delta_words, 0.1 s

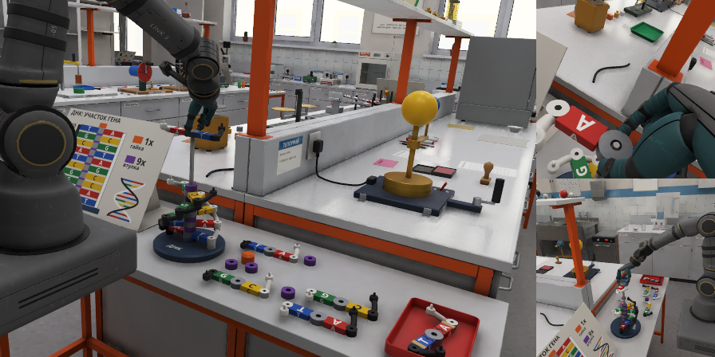R -157 193 1048, -38 91 19, 45 0 89, 17, tips 12 18 104, 13 58 106, 5 37 55. Base. Camera 487, 2 27 96, 100 -7 0

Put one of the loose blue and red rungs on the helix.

R down 40 tipaway 0 close 15t500506499i501494499m500500500 B500500500
